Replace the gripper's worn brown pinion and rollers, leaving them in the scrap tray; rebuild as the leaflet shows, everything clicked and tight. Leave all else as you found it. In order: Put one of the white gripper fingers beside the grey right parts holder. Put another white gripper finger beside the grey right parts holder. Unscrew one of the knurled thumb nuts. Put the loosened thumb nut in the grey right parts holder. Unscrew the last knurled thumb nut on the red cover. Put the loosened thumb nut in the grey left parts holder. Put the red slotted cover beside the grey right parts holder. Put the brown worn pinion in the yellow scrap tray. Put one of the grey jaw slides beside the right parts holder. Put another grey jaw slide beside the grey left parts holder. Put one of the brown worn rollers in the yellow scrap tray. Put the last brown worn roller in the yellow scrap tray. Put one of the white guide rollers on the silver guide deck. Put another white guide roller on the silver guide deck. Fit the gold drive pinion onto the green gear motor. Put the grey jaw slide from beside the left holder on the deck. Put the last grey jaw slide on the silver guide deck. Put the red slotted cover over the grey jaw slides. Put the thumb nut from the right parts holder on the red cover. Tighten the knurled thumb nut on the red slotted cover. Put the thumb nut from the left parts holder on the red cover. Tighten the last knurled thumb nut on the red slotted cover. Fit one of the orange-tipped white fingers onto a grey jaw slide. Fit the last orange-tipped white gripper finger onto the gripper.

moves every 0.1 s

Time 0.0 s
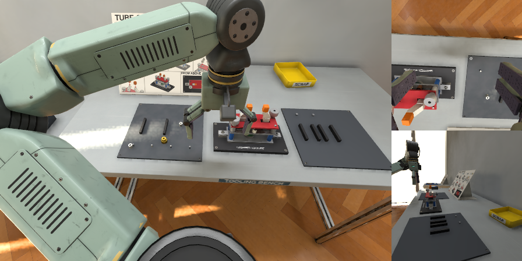C548 R513578326500600500400500501120e430538295

hold
B500498500
B500492500
B500484500
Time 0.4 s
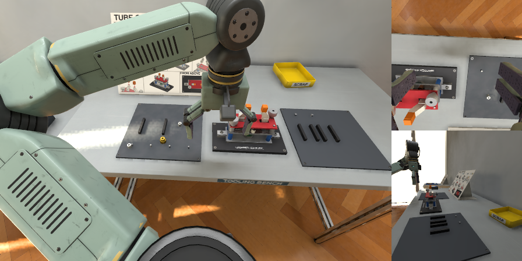C548 R513578326500600500400500501120e430538295

B500476500
B500469500
B500464500
B499461500
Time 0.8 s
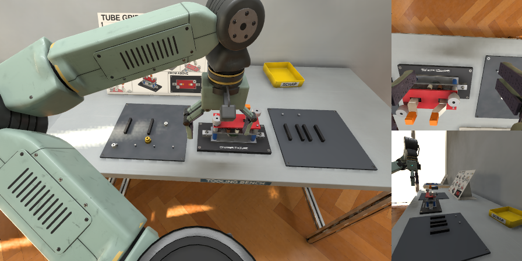C548 R513578326500600500400500501120e428538295

B499461500
B500461500
B500464499
B500469499
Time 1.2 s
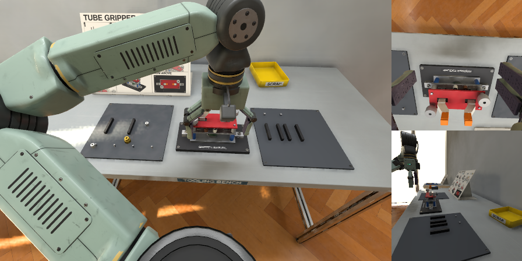C548 R513578326500600500400500501120e430538295

B500475500
B500481500
B500489500
hold
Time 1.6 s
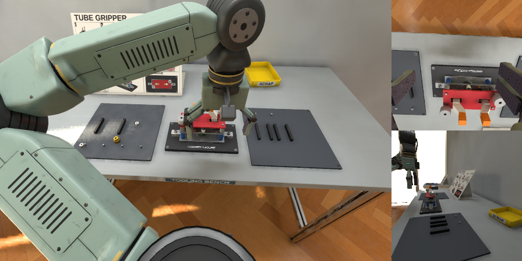C548 R513578326500600500400500501120e430538295

hold
hold
hold
hold
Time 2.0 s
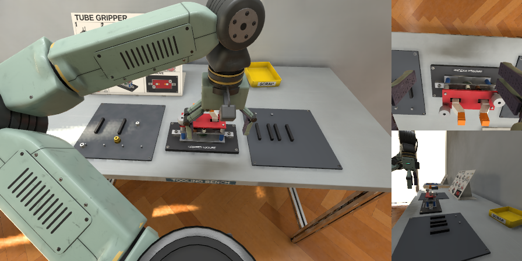C548 R513578326500600500400500501120e430538295

R500493501500498500460
R500486504500493500460
R500481512500479500460
R499481521500464500460
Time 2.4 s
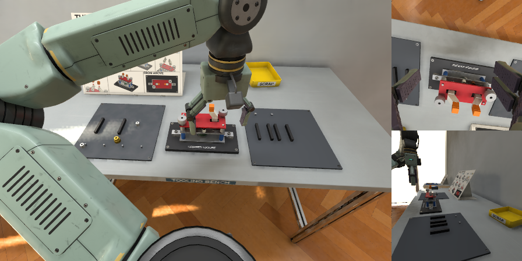C548 R513572329500600500402500480106e432534294

R498486526500454500460e510483499
R498492527500452500460e508499510
R499496528500451500460e508500512
R499497528501450500460e509499511
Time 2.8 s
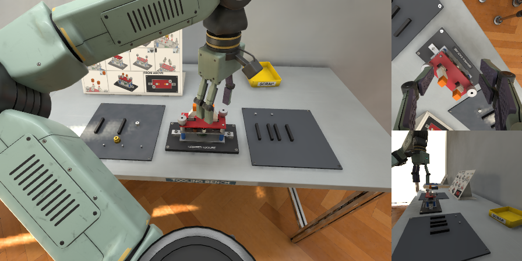C548 R512569339500600499431500428074e436530296

R499497527501451501460e509503514
R499499526501454500465e509500510
R499504520501465500500e506497505
R499507510501481500500e501503504
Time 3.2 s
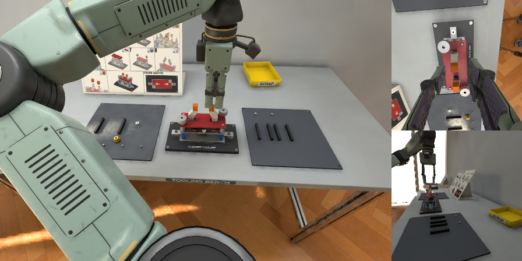C548 R512569350500600500490500400033e439530300

R500506504500492500500e499506504
R500503502500497500500e499504502
hold
hold
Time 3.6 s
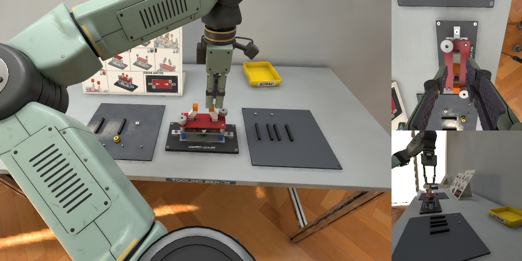C548 R512570350500600500495500400030e439531302

R500506500
R500513500500501500500
R500518500
R500520500
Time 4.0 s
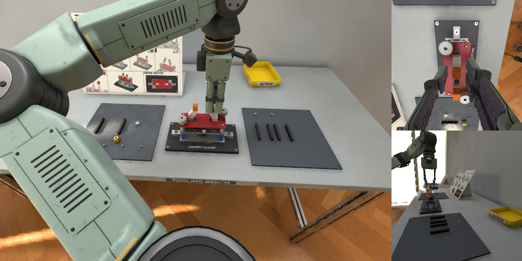C548 R512574350500600500494500400030e438533302

R499518500
R500513500
R500506500
R500502500
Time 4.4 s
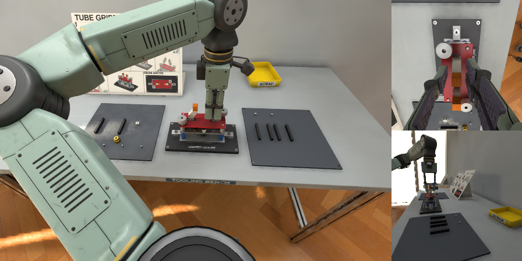C548 R512580350500600500494500400030e437536302

hold
hold
R500500500500500500470
hold
hold
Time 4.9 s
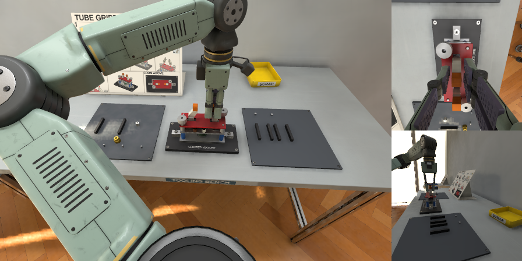C548 R512580350500600500494500400019e437536302

hold
hold
hold
hold
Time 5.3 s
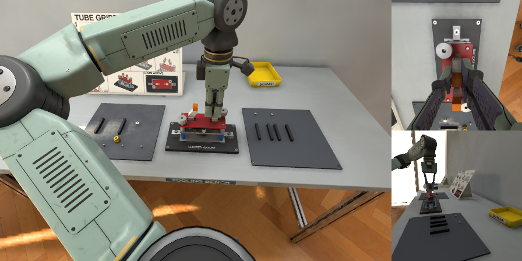C548 R512580350500600500494500400013e437536302

hold
hold
hold
R500497500
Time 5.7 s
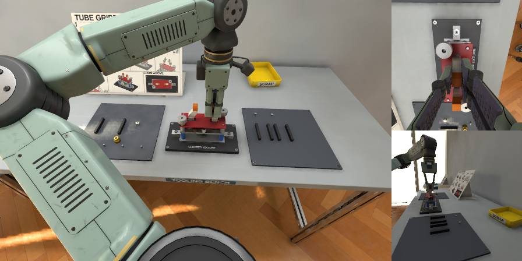C548 R512580350500600500494500400013e437536302

R500493500
R500489500
R500487500
R501485500
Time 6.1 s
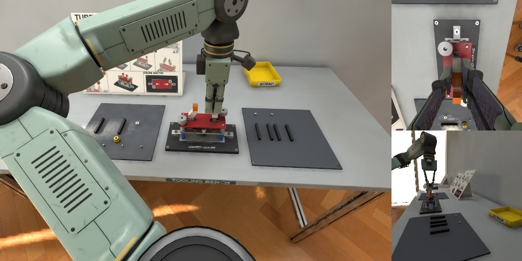C548 R512576350500600500494500400013e438534302

R502484501
R509488506
R521494514
R534500523
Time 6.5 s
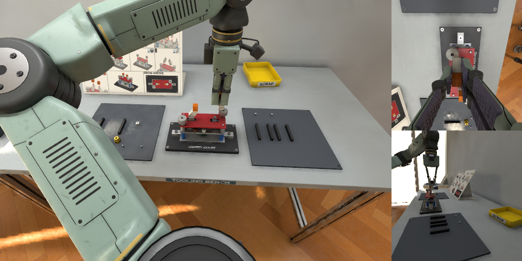C548 R518571354500600499494499400013e442532305

R543506529
R544515530
R542525529
R540532527
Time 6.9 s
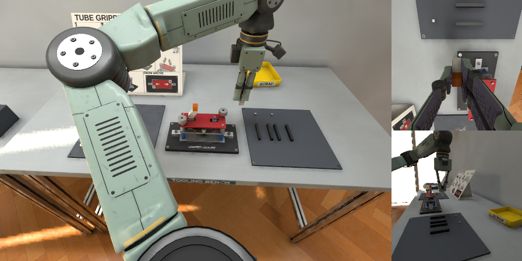C548 R533577365499600499494499400013e459533319

R540535527
R538535525
R534533523
R526528518
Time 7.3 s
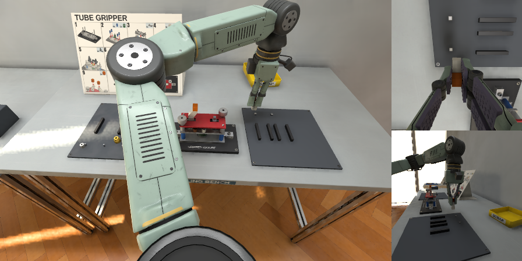C548 R550593376499600499494499400013e473540328

R515522511
R507514505501499499500
R502506501
hold
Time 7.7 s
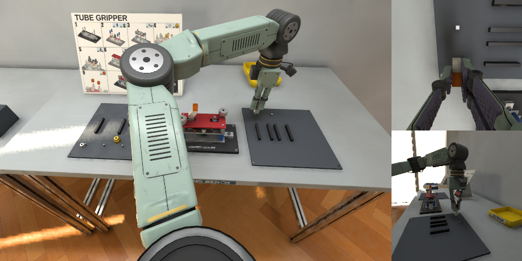C548 R553598378500600500495500400013e477543331

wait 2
R500501500
R500502499
R500503499
R500504500
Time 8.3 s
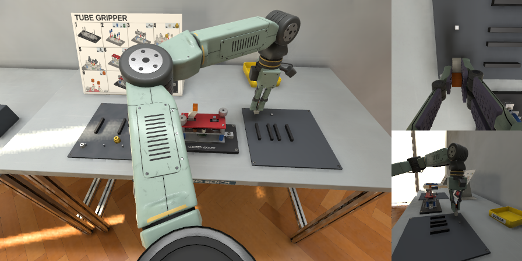C548 R553598378500600500495500400013e476544331

R500505500
R500505500500501500500
R500504500
R500504500
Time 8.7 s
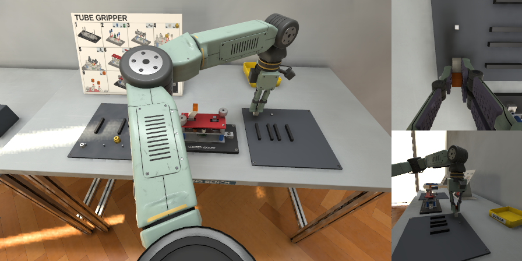C548 R553600378500600500494500400013e476545331

R500503500
hold
hold
R500501500500500500517
